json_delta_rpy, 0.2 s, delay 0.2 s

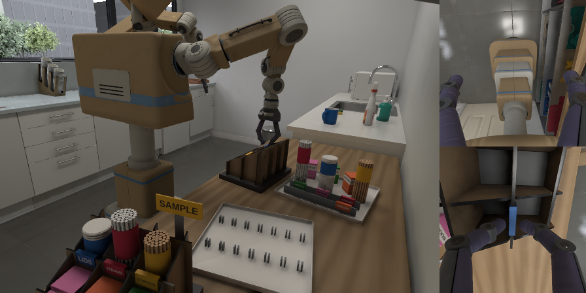R 296 -426 971, 0 2 -100, 13 99 2, 17, tips 0 -17 146, 0 17 146. L 348 -6 1152, 0 0 -100, 0 -100 0, 126, tips 0 75 146, 0 -74 147. Base. Camera -722 -811 1309, 81 49 -32, 52 -85 3

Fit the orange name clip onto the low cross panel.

{"right": {"position": {"x": -0.5, "y": -0.9, "z": 21.3}}}
